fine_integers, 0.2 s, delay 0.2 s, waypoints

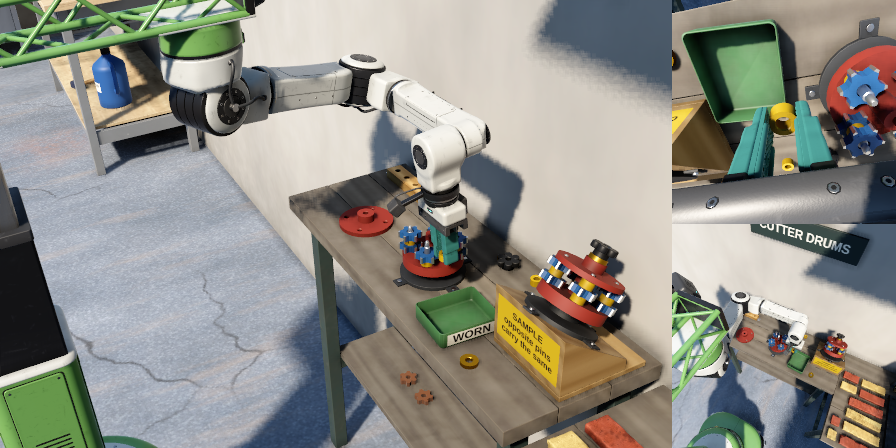R 679 -226 131, 9 0 -100, 0 100 0, 23. Base. Camera -23 -1310 990, 34 78 -52, 90 -44 -7
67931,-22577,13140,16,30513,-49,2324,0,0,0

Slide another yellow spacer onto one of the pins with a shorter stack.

73799,-10874,18200,14,30560,41,1327,43,25,-1
